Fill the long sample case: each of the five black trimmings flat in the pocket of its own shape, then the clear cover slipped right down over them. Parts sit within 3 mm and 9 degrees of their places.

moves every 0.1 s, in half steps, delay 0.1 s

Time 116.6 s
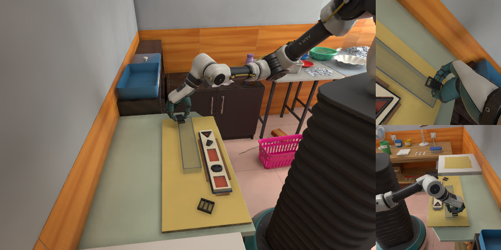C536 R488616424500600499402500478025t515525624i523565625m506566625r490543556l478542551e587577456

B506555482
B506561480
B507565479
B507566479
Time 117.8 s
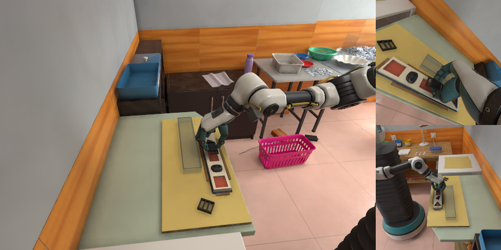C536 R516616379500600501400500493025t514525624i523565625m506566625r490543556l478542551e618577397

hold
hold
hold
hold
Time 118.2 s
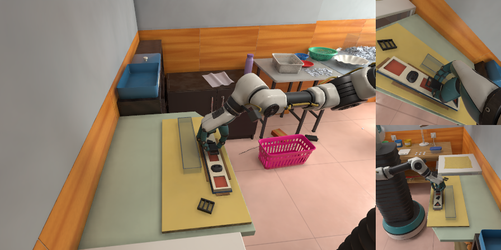C536 R516616380500600500400500493025t514525624i523565625m506566625r490543556l478542551e619577395

hold
hold
hold
hold
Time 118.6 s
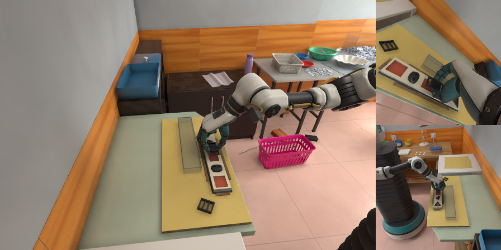C536 R516616379500600500400500493025t514525624i523565625m506566625r490543556l478542551e619577395

R499504498t502512498
R500512496
R500514496
R501510497
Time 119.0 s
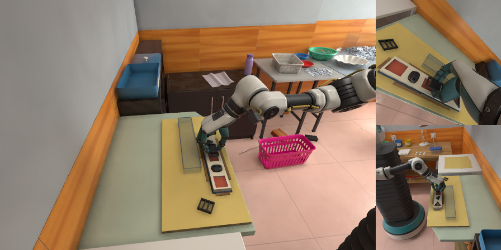C536 R516618379500600500400500493025t514525624i523565625m506566625r490543556l478542551e619578394

hold
hold
hold
R501504497
R501510497
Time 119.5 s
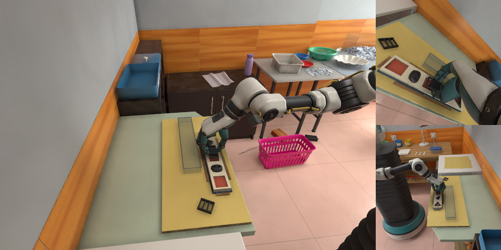C536 R516619379500600500400500493025t514525625i523565625m506566625r490543556l478542551e619579393

R501510497
R501508497
hold
hold
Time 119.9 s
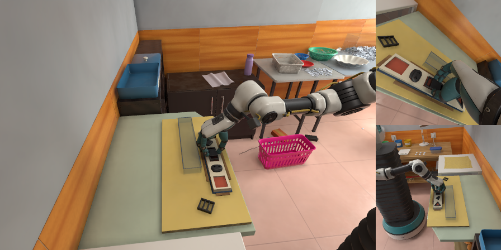C536 R516621379500600500400500493025t514525625i523565625m506566625r490543556l478542551e619580392

Rt501509498i499495499m500496499
Rt500503500i500498500m500499500
Rt500499500i500501500m500501500
Rt500497500i500503500m500503500
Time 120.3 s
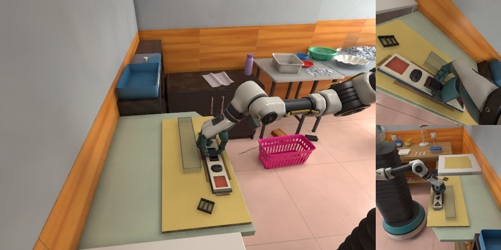C536 R516621379500600500400500493026t514525625i523565626m506566626r490543556l478542551e619580392

Rt500495500i500505500m500505500
Ri500505500
Rt500498500m500504500
Ri500504500
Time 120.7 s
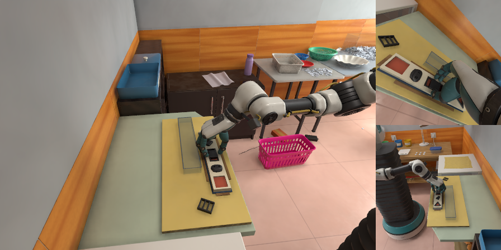C536 R516621379500600500400500493034t514520625i523569625m506570625r490543556l478542551e620580392

Ri500501500m500503500
R499490498
R500480496
R498472486500492500500i500501500r500499502l500499501
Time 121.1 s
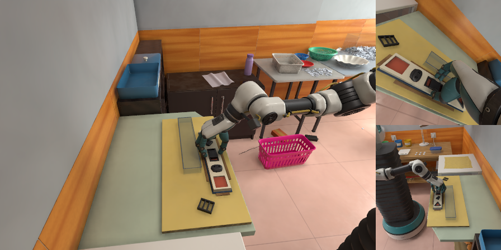C536 R516621379500600500400500493037t514520625i523572626m506572625r490543556l478542551e620580392

R495470471500482500500t501501500i500501500m500499500r500498504l500498504
R491476453500468500500r500497505l501497504
R490484438500458500500r500498506l501498505
R488492428500452500500t500501500r500500504l501500503
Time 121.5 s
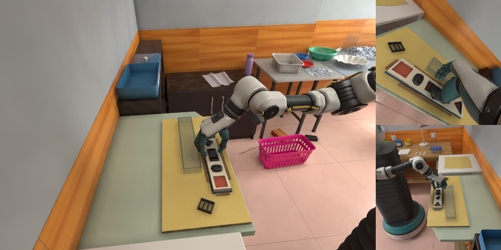C536 R515617374500600500402500481037t515520625i523572626m506573625r490541559l478540554e617579391

R488496424500450500500r500500504l500500503
R486498420498446501500l500500503
R487498422498446501500r500500502l500500502
R487500422500448500500r500500502
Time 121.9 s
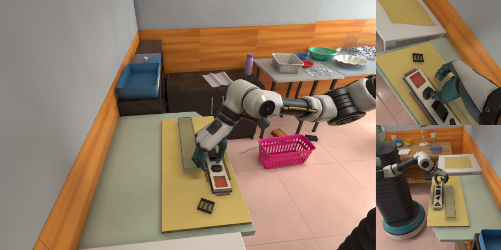C536 R512616359500600500414500448036t515521625i523572626m506572625r490540564l478539558e610582382

R487500422500448500500l501500501
R488500424500448500500
R489500430500452500500
R492500442500460500500
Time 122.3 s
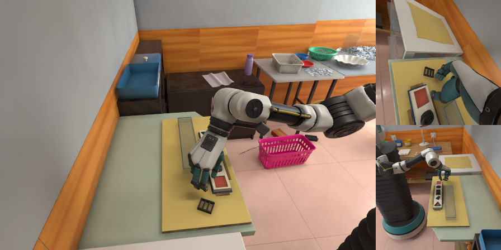C536 R509617343500600500439500420036t515521625i523572626m506572625r490540566l479539560e600583369

R494498454500468500500
R496498469500478500500
R499498480500486500500
R502498490
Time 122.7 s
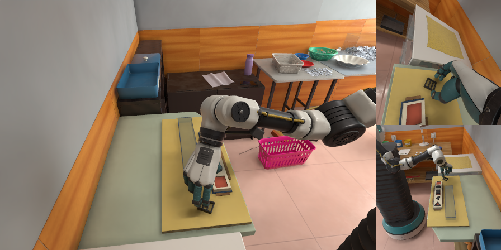C536 R507617333500600500460500408036t515521625i523572626m506572625r490540566l479539560e593580359

hold
hold
R502496499
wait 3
R504496500
hold
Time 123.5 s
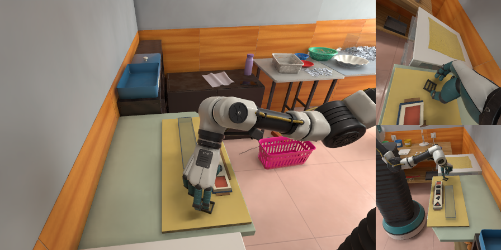C536 R507617332500600500463500407036t515521625i523572626m506572625r490540566l479539560e592580358

hold
hold
R502508499t500495500i500505500m500506500
R502518499
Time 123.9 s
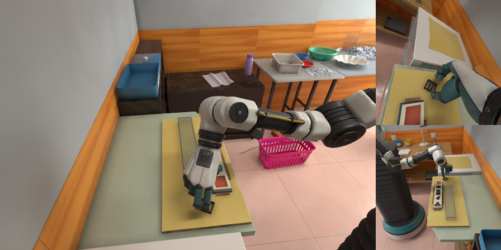C536 R508618332500600500462500407036t515521625i523572626m506572625r490540566l479539560e592580358

R502528499
R502530499i500502500
R504524498
R502516499
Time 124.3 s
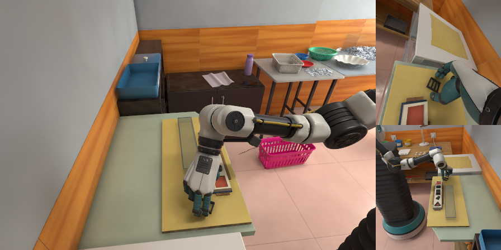C536 R507624332501600500462500407046t515516625i524577626m506578625r490540566l479539560e592581358

R502506499501500502500
hold
hold
Rt500506500i500495500m500495500
hold
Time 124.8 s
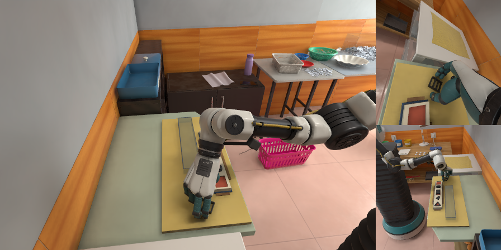C536 R507625332500600500463500407047t515516625i523578626m506578625r490540566l479539560e593581357

Ri500495500m500495500
Rt500506500i500494500m500495500
Rt500506500i500494500m500495500
Rt500506499i500494500m500495500
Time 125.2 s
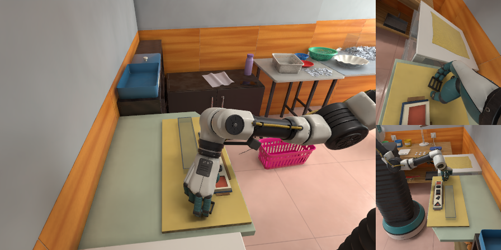C536 R507625333500600500462500407038t515519625i524572626m506572625r490540566l479539560e593581357

Rt500508499i500494500m500495500
Rt500503499i500497500m500495500
Rt501505499i500498499m500499499
Rt501511498i500496499m500498499r500500498l500500498
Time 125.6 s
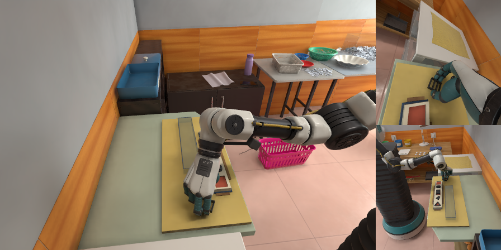C536 R507625332500600500462500407031t515521625i524567626m506568626r490540566l479539560e593581357

Rt501516497i499495498m500496498r500500497l500500497
Rt501515497
Ri499493498r500500497l501500497
Rm500494498r500500497
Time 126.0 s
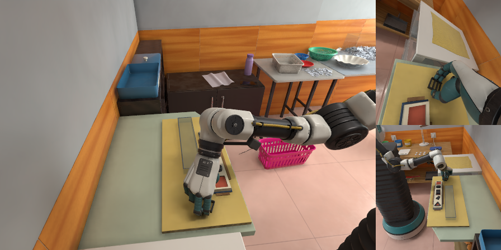C536 R507625333500600500462500407030t515523625i524567625m506568625r490540564l479539557e593581357

Rl501501498
Rr500500497l500500498
hold
Rr500500497l500500498
R502490499
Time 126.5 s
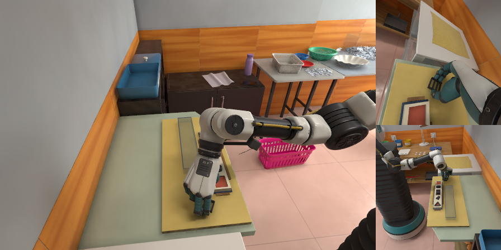C536 R507625333500600500462500407029t515523625i524567625m507568625r490540560l479539554e593581357

R504480498498502501500
R506470504498512501500t502513497r499501498l500501499
R510466511500522500500
R517470521500538500500
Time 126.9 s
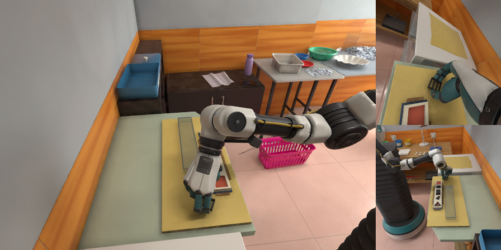C536 R508623333500600500459499409029t515523624i524567625m507568625r490540558l479540552e594582358

R520474528500550500500r500502499l500501499
R524482533500560500500
R524486533500562500500
R525490534500564500500
